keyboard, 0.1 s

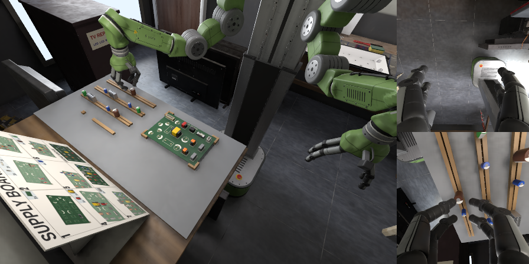R -288 497 694, -9 99 10, -73 1 -68, 23, tips 19 -20 147, 18 19 146, -18 19 146, -18 -19 147. L 437 461 273, 0 100 0, -82 0 57, 126, tips 18 74 147, 18 -74 147, -18 -74 147, -18 74 147. Base. Camera 579, 4 76 65, 100 -5 0

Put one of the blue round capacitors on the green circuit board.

R> a10 f1 w11 e1
